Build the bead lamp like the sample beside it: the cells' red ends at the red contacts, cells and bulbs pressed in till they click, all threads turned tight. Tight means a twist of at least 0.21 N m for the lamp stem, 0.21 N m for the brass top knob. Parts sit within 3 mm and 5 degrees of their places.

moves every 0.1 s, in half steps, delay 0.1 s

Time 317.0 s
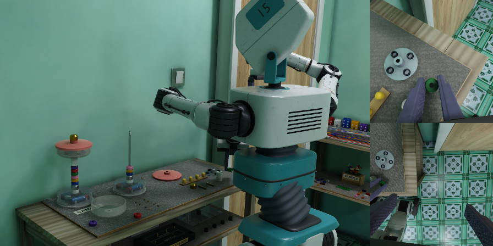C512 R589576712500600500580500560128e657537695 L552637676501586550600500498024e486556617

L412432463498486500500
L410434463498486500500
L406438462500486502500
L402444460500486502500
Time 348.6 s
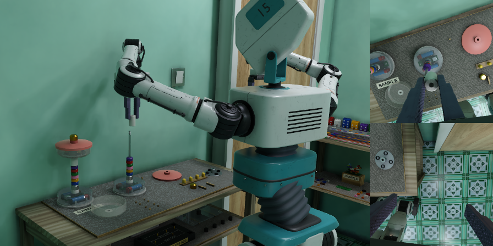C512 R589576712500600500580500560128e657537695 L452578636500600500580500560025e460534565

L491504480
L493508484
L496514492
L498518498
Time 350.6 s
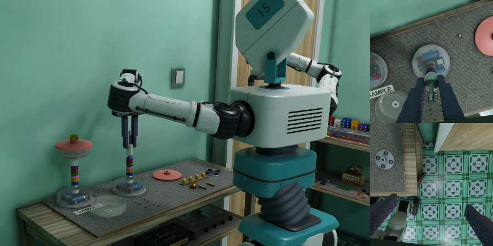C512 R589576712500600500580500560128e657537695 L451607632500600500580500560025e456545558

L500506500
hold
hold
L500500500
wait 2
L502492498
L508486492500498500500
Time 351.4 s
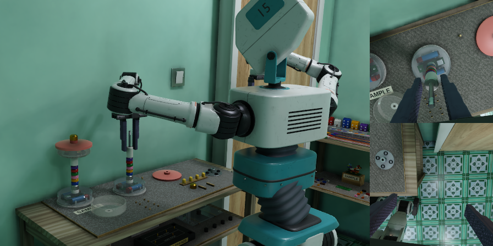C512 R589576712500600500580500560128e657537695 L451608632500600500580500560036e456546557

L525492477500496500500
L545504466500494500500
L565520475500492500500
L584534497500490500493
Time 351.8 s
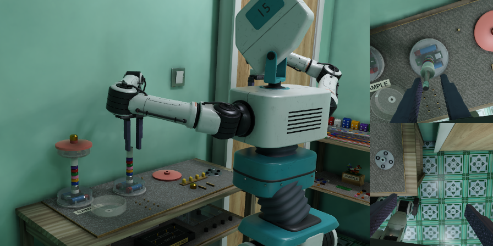C512 R589576712500600500580500560128e657537695 L456607627500600500579500562036e456546552

L595544522498490500500e499500536
L598546542498492498500e503494566
L596546554500494498500
L592546558500494498500
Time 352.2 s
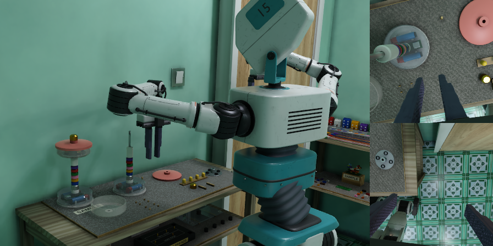C512 R589576712500600500580500560128e657536695 L476616631499600500574501567029e456547559

L587548565500494498500
L579552569502494500500
L571554563502494500500
L558552554502494500500e529518571
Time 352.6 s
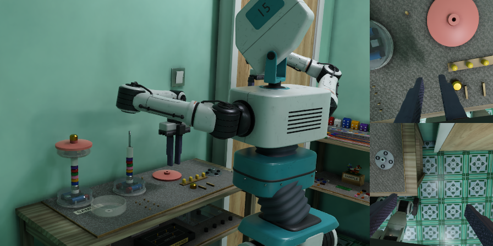C512 R589576712500600500580500560128e657536695 L495627645499600499571501571029e460550581

L537540535
L517526517502498498500
L504512506
hold
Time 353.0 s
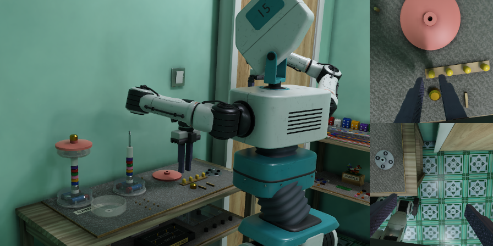C512 R589576712500600500580500560128e657537695 L505636653500600500568501573029e465553592

hold
L498508500
L498518500
L498532500
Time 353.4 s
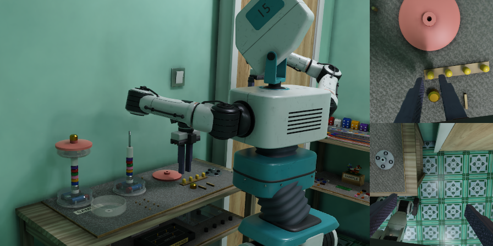C512 R589576712500600500580500560128e657537695 L505637654500600500568500573029e464554592

L498542500
L500538500
L500528500
L500514500
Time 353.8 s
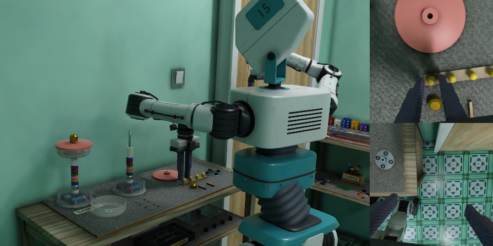C512 R589576712500600500580500560128e657537695 L504645654500600500568500573029e465558593

hold
hold
L500500500500500500471
hold
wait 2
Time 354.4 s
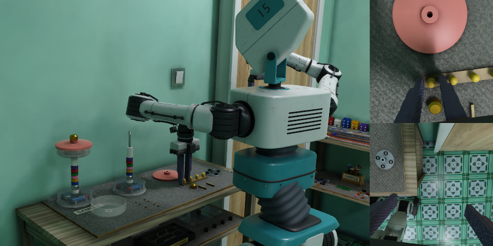C512 R589576712500600500580500560128e657537695 L504647654500600500568500573029e465559593

hold
hold
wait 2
L500492500
L502478504500496500500
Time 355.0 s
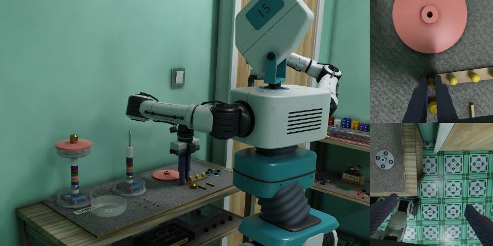C512 R589576712500600500580500560128e657537695 L504647654500600500568500573014e465559593

L509460518500482500500
L517444531500468500500
L530442549500450502500
L542448562500436500500
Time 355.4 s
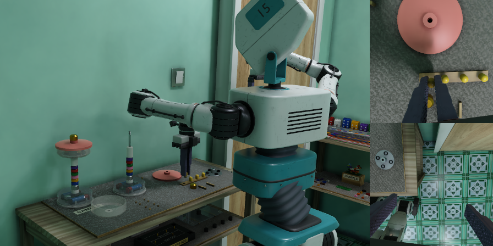C512 R589576712500600500580500560128e657537695 L506638657500600500558500581014e466555595

L553464572500430500500e557478568
L559480578500428500500
L561492578500434500500
L561504574502440500500
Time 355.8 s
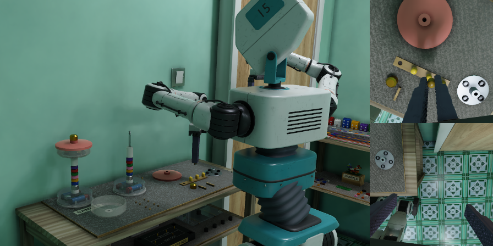C512 R589576712500600500580500560128e657537695 L517630673500600499510501600014e479551610

L553522564504448500500
L540536552504454500500
L523544533502462500500
L511542516502470500500
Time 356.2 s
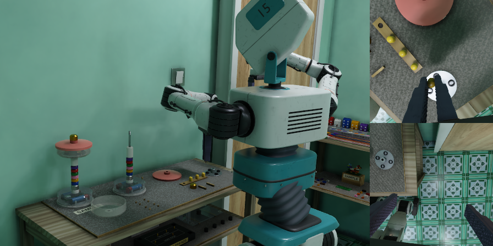C512 R589576712500600500580500560128e657537695 L529634687500600499469501595014e494555622

L504532506502482500500
L500520502
L500510500
hold
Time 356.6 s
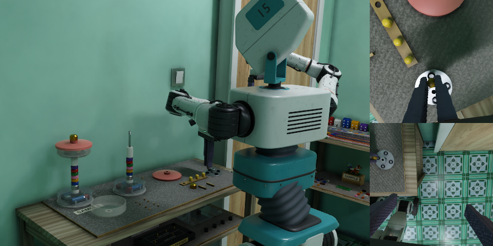C512 R589576712500600500580500560128e657537695 L530641689500600500455500589014e497559624

hold
L498502500
L498506500
L498514500
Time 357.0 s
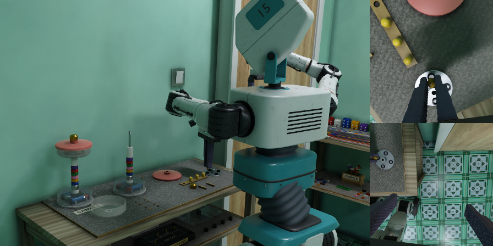C512 R589576712500600500580500560128e657537695 L530642689500600500455500589014e497559623

L498518498500500500510
L498516498500500500509
L500512500
L500506500
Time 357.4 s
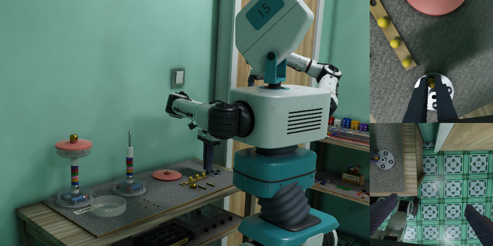C512 R589576712500600500580500560128e657537695 L530645689500600500455500589014e497561623

L500502500
hold
hold
hold
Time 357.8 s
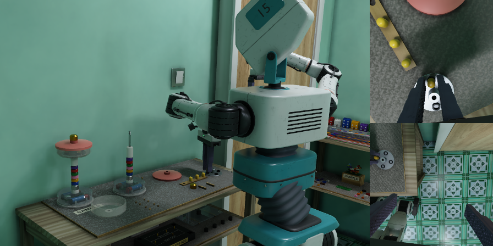C512 R589576712500600500580500560128e657537695 L530646689500600500455500589023e497562624

hold
L500492500
L498482496500504500500
L489470482500516500500
L479462467500530500500
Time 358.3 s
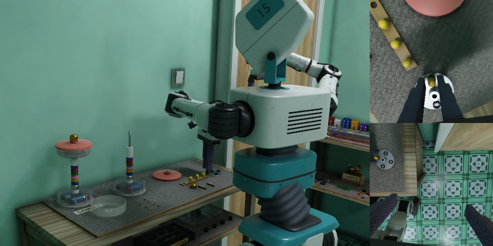C512 R589576712500600500580500560128e657537695 L529643688500600500458500591023e496561623

L464462447500546500500
L455468432498560500507
L451476426498568500500
L449486426498568500500
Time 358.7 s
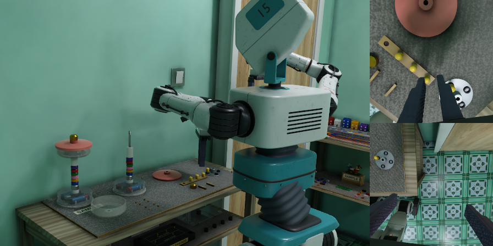C512 R589576712500600500580500560128e657537695 L521635676500600501495499600023e484555615

L453496432498560500500
L464506441498548500500
L477512463498530500500e477498471
L489512484498514500500
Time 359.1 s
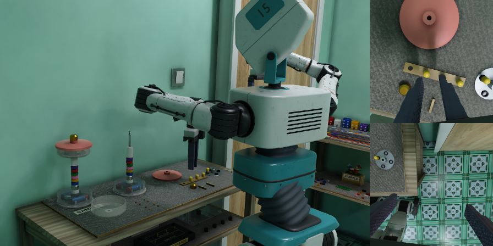C512 R589576712500600500580500560128e657537695 L512635662500600501536499593030e471553602

L498506496
hold
hold
hold
L498510500
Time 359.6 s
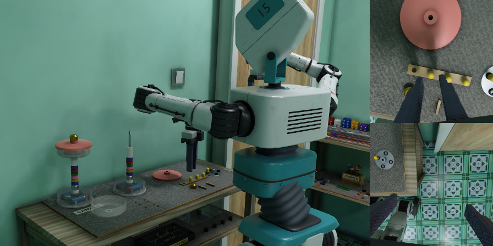C512 R589576712500600500580500560128e657537695 L511636661500600500539500592030e470553600

L498520500
L498534500
L500542500
L500538500
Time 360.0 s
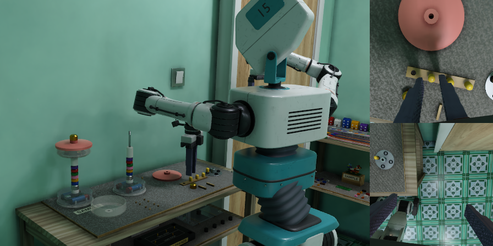C512 R589576712500600500580500560128e657537695 L511642661500600500539500592030e470555601

L500528500
L500514500
hold
hold
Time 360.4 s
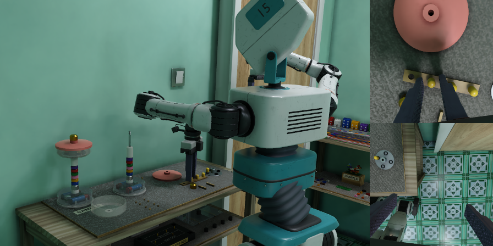C512 R589576712500600500580500560128e657537695 L511647661500600500539500592030e470559601

L500500500500502500471
hold
L500500500500500500500
hold
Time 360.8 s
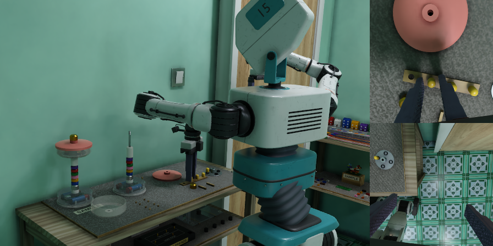C512 R589576712500600500580500560128e657537695 L511647661500600500540500592017e470559601

hold
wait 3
L500490500
L502478502500502500500
L512458512500512500500
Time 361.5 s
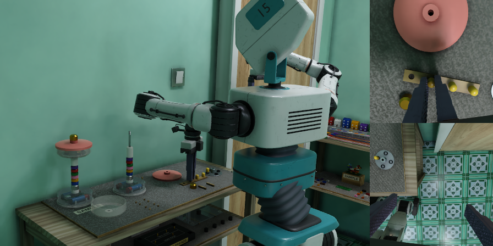C512 R589576712500600500580500560128e657537695 L511646661500600500540500592013e470558601

L525440523500522500500
L539436534500532500500
L554446546500542500500
L564472556500546500500
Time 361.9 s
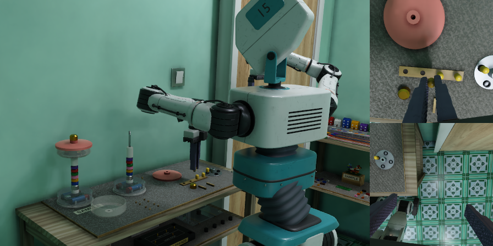C512 R589576712500600500580500560128e657537695 L516634665500600500554500584013e474553605

L570498561500546500500
L573520563500544500500
L568534561502542500500
L552540548502532500500
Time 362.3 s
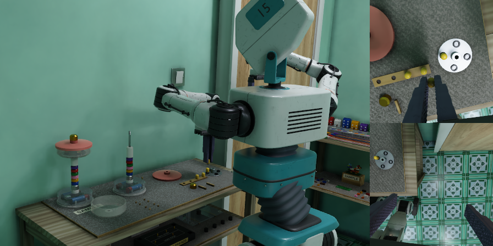C512 R589576712500600500580500560128e657537695 L531632678500600499580501561013e489555618

L535540533502522500500
L517530517504512500500
L504518506
L500510500
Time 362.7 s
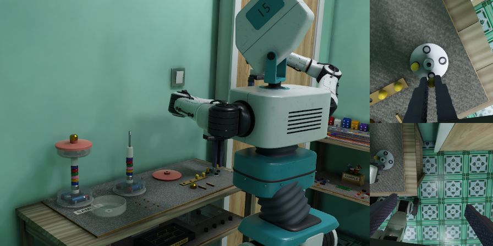C512 R589576712500600500580500560128e657537695 L540640686500600500589500545013e499560625

hold
hold
hold
L498502498
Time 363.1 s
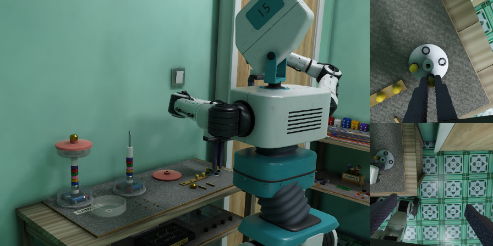C512 R589576712500600500580500560128e657537695 L540642686500600500589500545013e499561625

L498508500
L498514500
L500518500498500500510
L500516500500500500509
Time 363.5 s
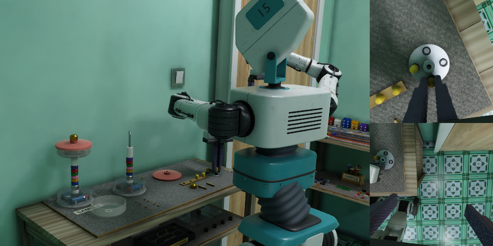C512 R589576712500600500580500560128e657537695 L540644686500600500589500545013e499562624

L500510500500500500500
L500504500
hold
hold
L500500500
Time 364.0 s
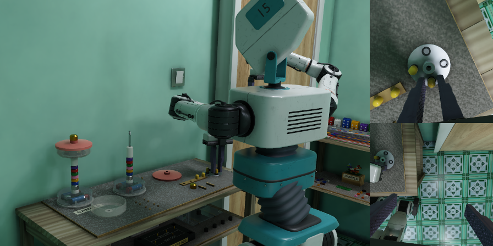C512 R589576712500600500580500560128e657537695 L540646686500600500589500545023e500563625

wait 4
L500492500
L500482500
L500478500
L500480498
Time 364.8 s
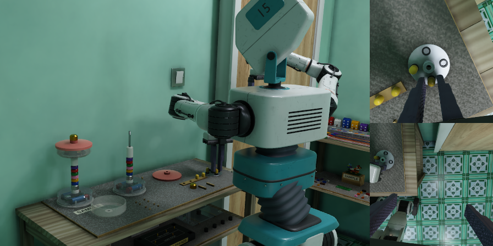C512 R589576712500600500580500560128e657537695 L540644686500600500589500545022e499562625

L500488500
hold
hold
L500502500500500500478
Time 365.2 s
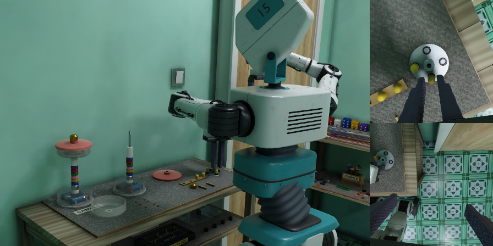C512 R589576712500600500580500560128e657537695 L540641686500600500589500545022e499561625

hold
L500500500
hold
hold
hold
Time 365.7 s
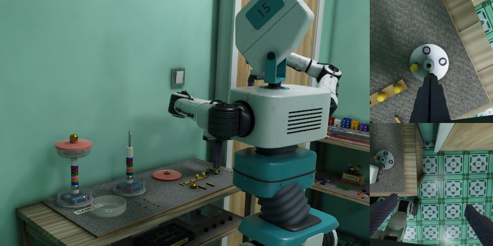C512 R589576712500600500580500560128e657537695 L540641686500600500589500545000e499561625

hold
L500506500
L500514500
L500522500
L500526500
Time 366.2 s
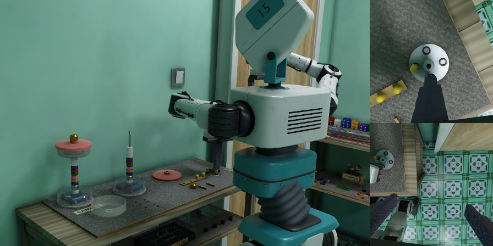C512 R589576712500600500580500560128e657537695 L540642686500600500589500545000e499562625

L500534498
L500538496
L500538498
hold
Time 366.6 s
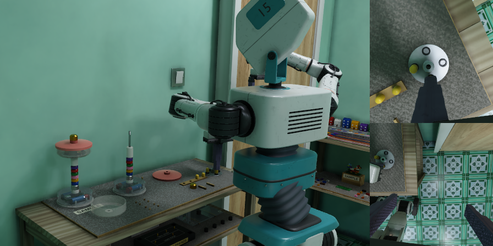C512 R590575712500600500580500560128e657537695 L540643686500600501589500545000e499562625

L500530498
L500522498
L500514498
L500508498
hold
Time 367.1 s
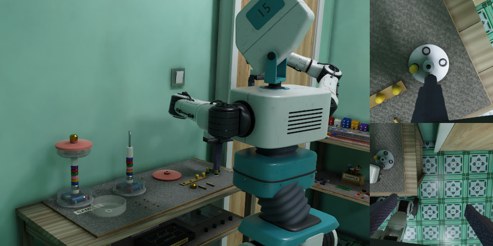C512 R589576712500600500580500560128e657537695 L540643686500600500589500545000e499562625

hold
L500496500
L496486500
L480484507
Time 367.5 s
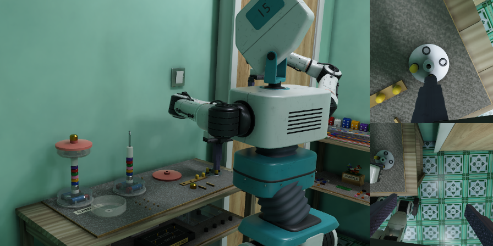C512 R589576712500600500580500560128e657537695 L540642686500600500589500545000e499562625

L462490511
L455496514
L460500512
L476508507
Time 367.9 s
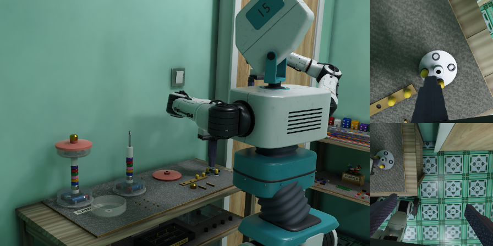C512 R589576712500600500580500560128e657537695 L533640688500600500589500545000e497561624

L492516502
L500524500
L502530500
L500532498
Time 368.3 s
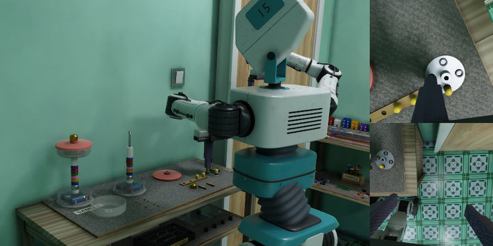C512 R589576712500600500580500560128e657537695 L530642689500600500589500545000e496562623

L500538498
hold
hold
L500530498
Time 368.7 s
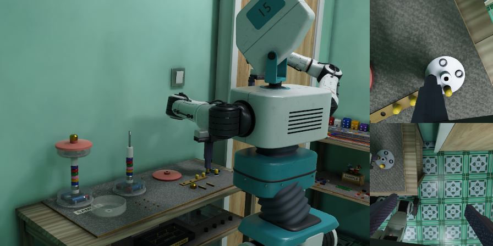C512 R590575712500600500580500560128e657537695 L530643689500600501589500545000e497563623

L500522498
L500514498
L500508498
L500506498
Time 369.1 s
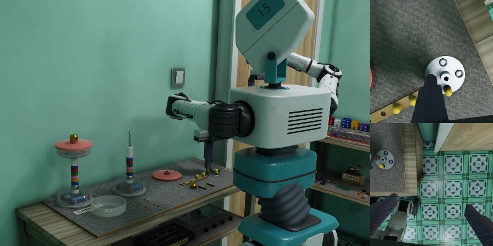C512 R589576712500600500580500560128e657537695 L530643689500600500589500545000e497562623

hold
hold
L500498498
R498502500500500500460 L496486494
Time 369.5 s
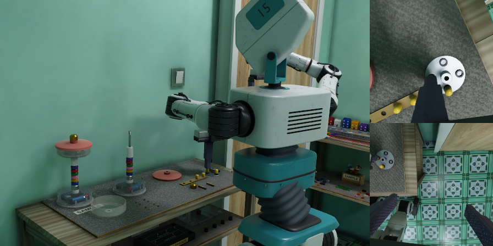C512 R589576712500600500580500560128e657537695 L530643689500600500589500545000e496562623

R490510492500500500460 L481474481500498500500e471476485
R475520483500500500460 L464468461500496500500e449468468
R453538472 L446476438500496500500
R434554461500500500460 L431484423500494500500
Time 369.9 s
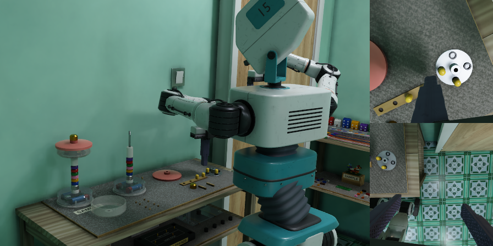C512 R586579710500600500580500560103e656536696 L524637683500600500588500547000e490558620

R424560453500500500460 L425486417498494500500
R422562451500500500460 L425488417498494500500
R422564451500500500476 L425488417498492500500
R422564451e432504511 L423486415498492498500
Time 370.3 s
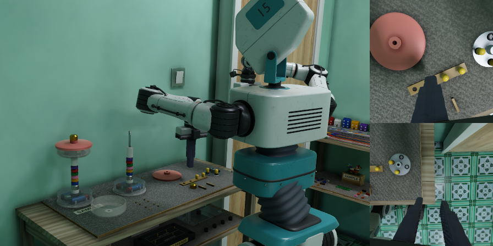C512 R569592700501600500580499560028e644538699 L508634664499600501586500551000e472554603

R422562451e428504507 L423488415498494498500
R422562451e424510505 L425488415498494500500e456486404
R422564451e420516503 L425486417498494502500
R422564451e416520497 L425488417498494500500
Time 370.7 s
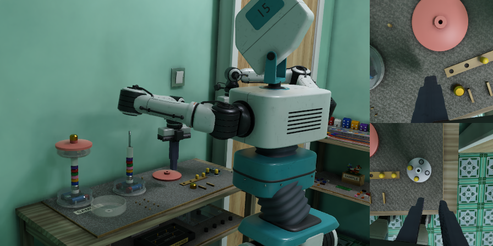C512 R551606689501600500580499560029e627539701 L491631645500600501583500555000e460552581

R422562451e416522491 L427490419498494500500
R422562451e417526487 L433490425498494500500
R422562453e415530481 L450490444498494500500
R424562453e417532475 L471496467
